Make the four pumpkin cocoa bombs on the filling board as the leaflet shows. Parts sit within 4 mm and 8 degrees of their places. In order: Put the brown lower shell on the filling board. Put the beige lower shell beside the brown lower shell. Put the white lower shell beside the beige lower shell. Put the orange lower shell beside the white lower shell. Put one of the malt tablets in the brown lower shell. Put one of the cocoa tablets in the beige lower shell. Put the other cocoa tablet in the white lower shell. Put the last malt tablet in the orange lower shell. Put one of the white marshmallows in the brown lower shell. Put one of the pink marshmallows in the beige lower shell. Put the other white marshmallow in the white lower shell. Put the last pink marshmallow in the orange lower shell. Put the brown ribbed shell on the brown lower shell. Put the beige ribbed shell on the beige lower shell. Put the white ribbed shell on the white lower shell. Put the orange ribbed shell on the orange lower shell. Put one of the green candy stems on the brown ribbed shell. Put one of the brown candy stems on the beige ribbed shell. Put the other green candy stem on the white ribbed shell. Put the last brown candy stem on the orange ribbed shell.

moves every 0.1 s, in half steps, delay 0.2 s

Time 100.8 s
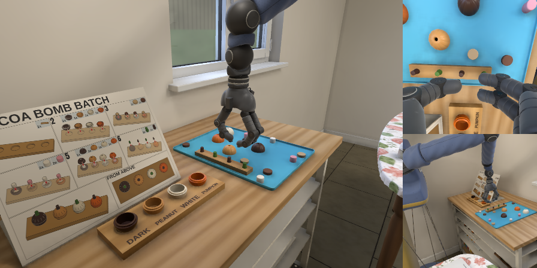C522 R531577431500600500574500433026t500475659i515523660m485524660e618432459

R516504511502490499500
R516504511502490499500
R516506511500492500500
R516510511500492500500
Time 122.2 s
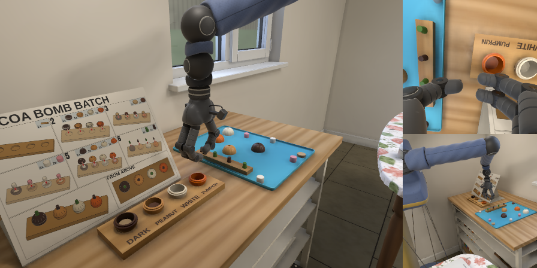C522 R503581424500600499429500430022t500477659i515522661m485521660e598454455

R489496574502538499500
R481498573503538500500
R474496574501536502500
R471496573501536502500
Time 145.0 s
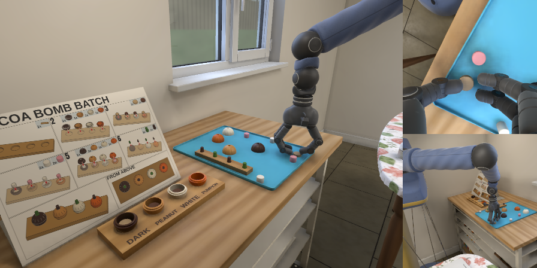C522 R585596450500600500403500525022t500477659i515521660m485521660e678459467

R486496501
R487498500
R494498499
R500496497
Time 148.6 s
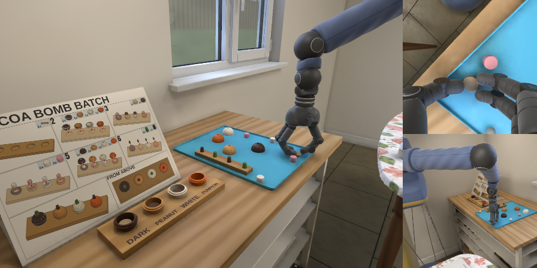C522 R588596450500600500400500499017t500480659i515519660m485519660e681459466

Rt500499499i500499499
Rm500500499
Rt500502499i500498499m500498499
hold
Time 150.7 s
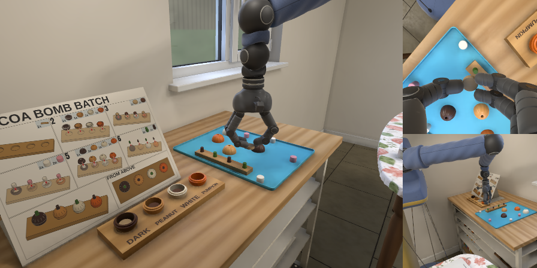C522 R532576420500600500400500499016t500479659i515517660m485518660e621450463

R403500446e406514467
R405504447e408518463
R412510449e415520462
R424514458e427520465
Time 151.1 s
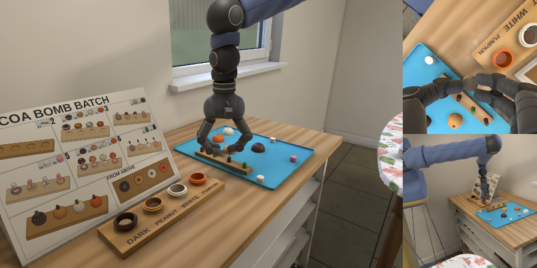C522 R513577410500600500400500499016t500479659i515517660m485518660e599452455

R452522474e454520477
R480524488e479522493
R496518495
hold
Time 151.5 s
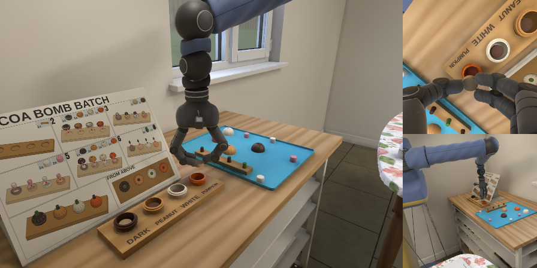C522 R500581403501600500400501499016t500479659i515517660m485518660e588456450

hold
hold
R500506497
R499516498
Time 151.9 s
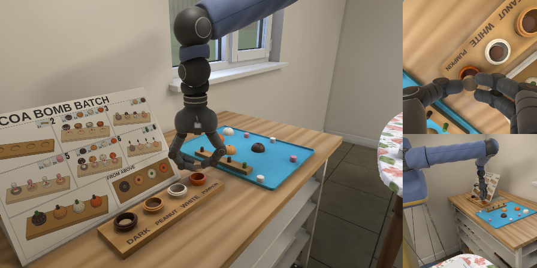C522 R500583403500600500400500499016t500479659i515517660m485518660e588456450

R499522498
R500522497
R500518497
R500510497i500499500m500499500
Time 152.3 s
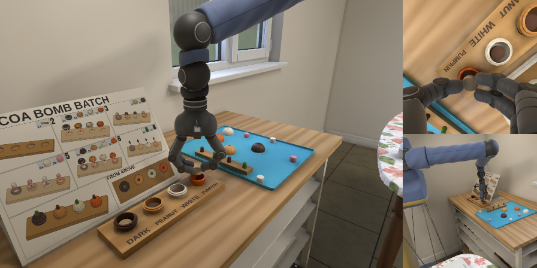C522 R500587403500600500400500499016t500479659i515517660m485518660e587460450

Rt500501500
R500500497t500499500i500501500m500501500
Rt500497500i500502500m500502500
Rt500496500i500504500m500504500
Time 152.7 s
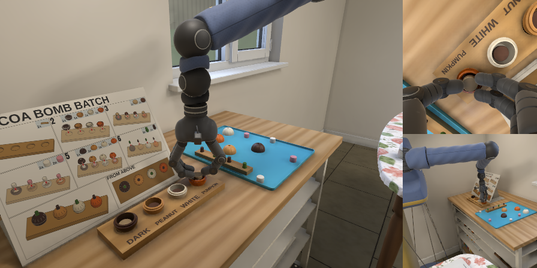C522 R500589403500600500400500499016t500479659i515517660m485518660e587461449

Ri500506500m500505500
hold
hold
hold
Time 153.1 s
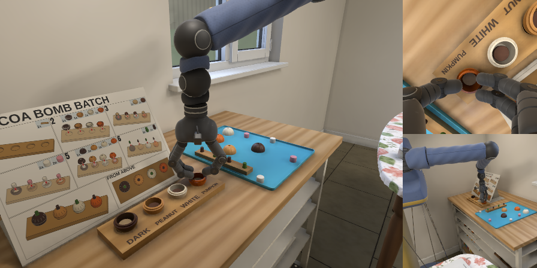C522 R500589403500600500400500499024t500475659i515522660m485522660e587461449

hold
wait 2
R504482502t500503499i500499499m500499499
R514466512t500505499i500497499m500498499
R534462534t500502500i500499500m500499500e544470524
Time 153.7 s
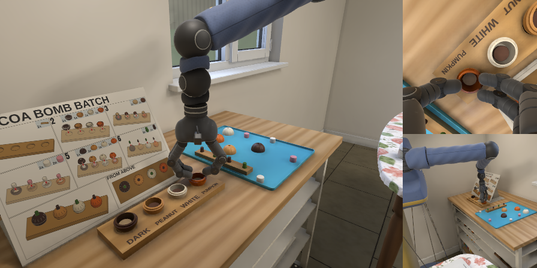C522 R500588404500600500400500499026t500475659i515523660m485523660e588460450

R557468557500504500500t500502500i500498500m500498500e566470532
R571476569t500503498i500498499m500497499
R576484575500506500500t500504498i500497499m500497499
R576494575t500500501i500498500m500498500
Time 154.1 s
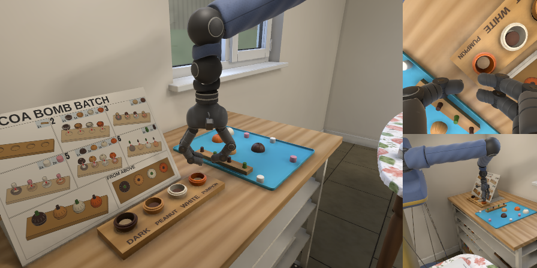C522 R511581415499600500400499501020t500479658i515521660m485521660e601454456

R574494576502506499500t500499501e589492530
R576496575500506497500t500497502i500501501m500501501e585490525
R576496575499506498500t500499501i500500501m500500501e588492523
R574494576500506500500t500499500
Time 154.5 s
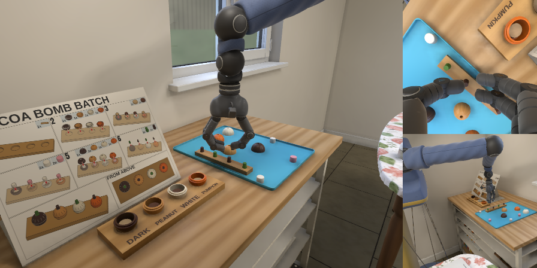C522 R529581434500600500400500506018t500479659i515520660m485520660e621452463

R579498575502506499500
R579498575502506499500
R576498575500506500500e582496507
R576500575500506500500e583494506
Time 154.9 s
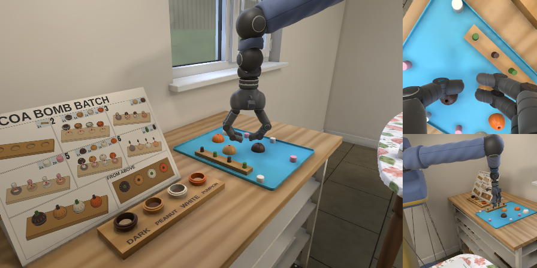C522 R544580449500600500400500509019t500479658i515520660m485520660e642451467

R576498575502506499500e579502504
R577498577502506499500e574500501
R575506574e570504499
R568508568500504500500e559508497
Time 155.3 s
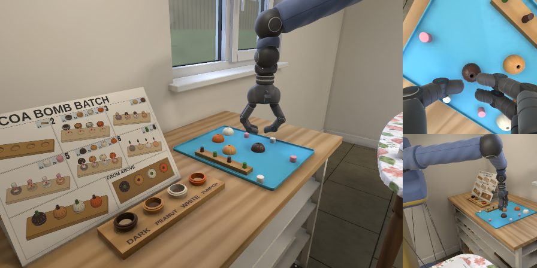C522 R561581466500600500401500514019t500479658i515520660m485520660e659450468

R558514559e549510498
R538524536502502499500
R517524515
R502512503
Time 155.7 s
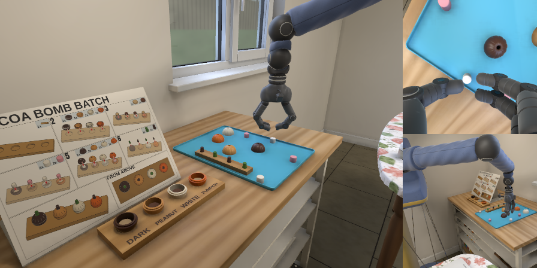C522 R573585478500600499401500516019t500479658i515520660m485520660e670452467

R499502498
hold
hold
hold
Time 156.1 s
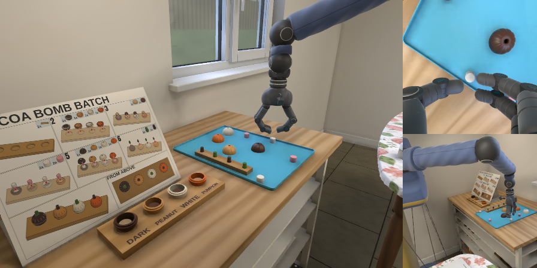C522 R574587479500600500401500516019t500479658i515520660m485520660e670453467

R500508497
R499518496
R499526496
R499526496
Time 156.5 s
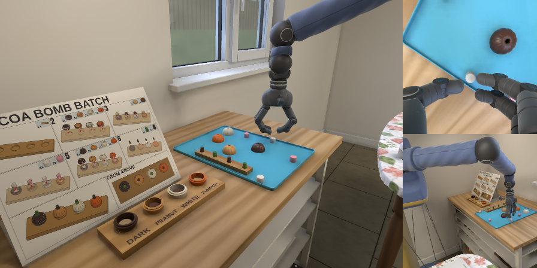C522 R574590479500600500401500516019t500479658i515520660m485520660e669454468

R500520497
R499512498
hold
R500500497
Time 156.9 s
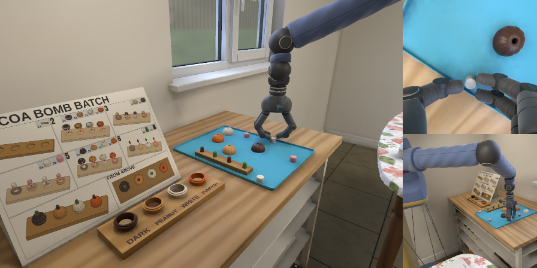C522 R574594479500600500401500516019t500479658i515520660m485520660e669457468

Rt500504500i500495500m500496500
Rt500505500m500495500
Ri500494500m500495500
Rt500504500i500494499m500495499
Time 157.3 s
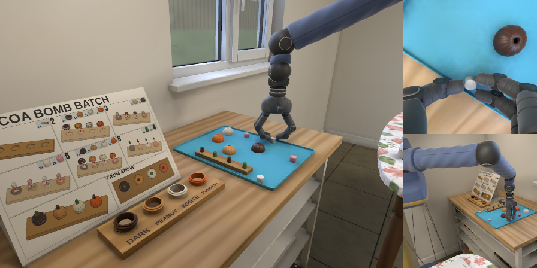C522 R574595479500600500401500516013t500482658i515516661m485517660e669458468

Ri500494500m500495500
Rt500499499i500499499m500499499
hold
hold
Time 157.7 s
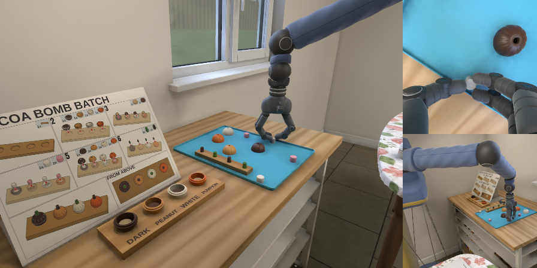C522 R574595479500600500401500516008t500483659i515513661m485514661e669457468

R498478497t500501500m500499500
R495456491i500499500e502476499
R486432478e502464499
R474420460e492464499
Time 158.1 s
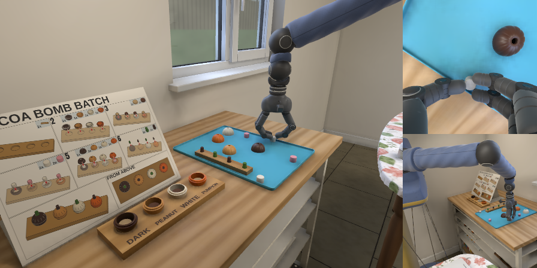C522 R573591479500600500401500516009t500482658i515513660m485514660e669455468

R461426439m500499499e477466500
R447444422e458480502
R443462413e446490502
R437474409e437490501
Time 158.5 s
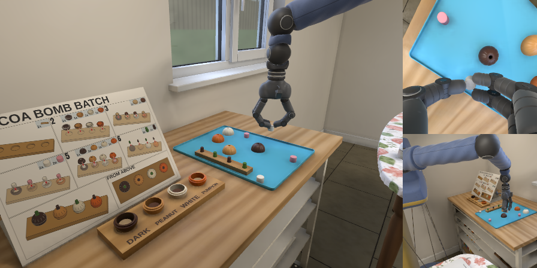C522 R566576467500600501401500516009t500482659i515513660m485514660e665448467

R438486407e434500500
R438490407e428504498
R438496404e421508496
R438498404e422510495
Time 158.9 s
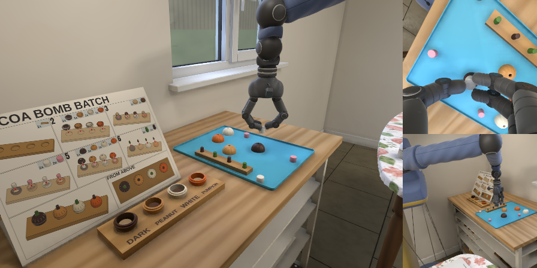C522 R551573445500600501401500516009t500482659i515513660m485514660e650446467

R438498404e420510491
R438498407e417510488
R438496407e414510483
R439498405e414512481
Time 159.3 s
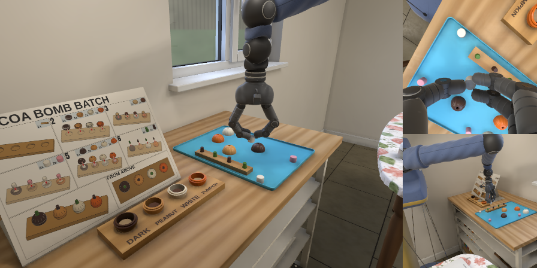C522 R539573427500600500401500516009t500482659i515513660m485514660e631447465

R438498404e410512476
R436496405e411512473
R436498405e403488464
R438498407e399470455
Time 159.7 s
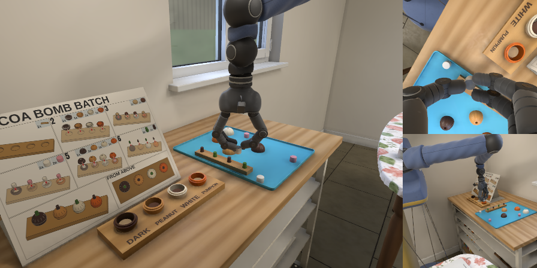C522 R526573407500600500401500516009t500482659i515513660m485514660e610449460

R434496409e407480456
R433498410e412504455
R430500413e412514452
R425498416e414512448
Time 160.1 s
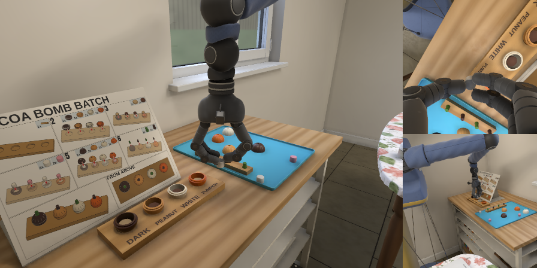C522 R510573386501600500401501516009t500482659i515513660m485514660e588445449

R420498420
R415498427501500502500
R408496437
R401496448e428506437
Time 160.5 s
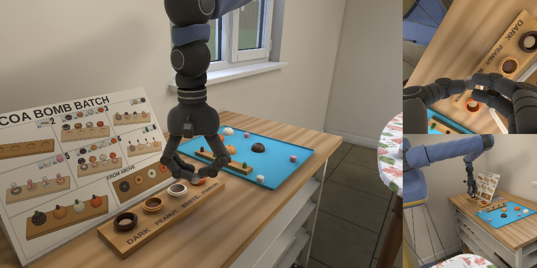C522 R495573371501600500401501516009t500482659i515513660m485514660e569447436

R398500460e433504436
R395502470e433514433
R402508478e441516437
R417518481e450520442
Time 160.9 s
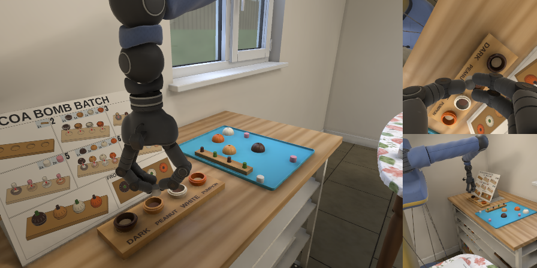C522 R470573362501600500401501516009t500482659i515513660m485514660e553449421

R450526488
R481526495
R497518500
hold
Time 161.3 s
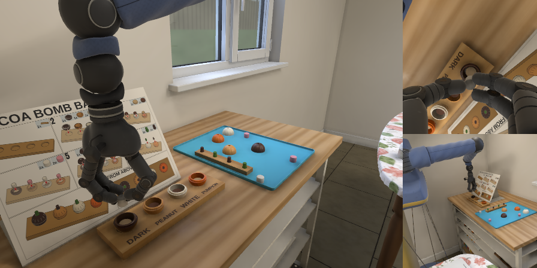C522 R460579359501600500401501516009t500482659i515513660m485514660e545453412

hold
hold
hold
hold
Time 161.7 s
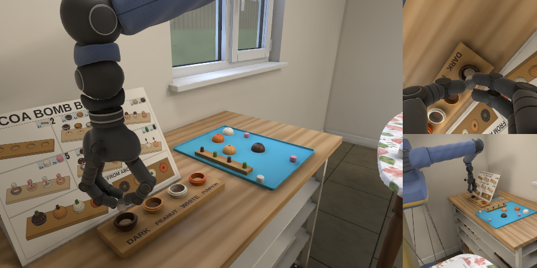C522 R460579360500600500401500516009t500482659i515513660m485514660e545454412

R503498500
R504498499
hold
hold
R502498499
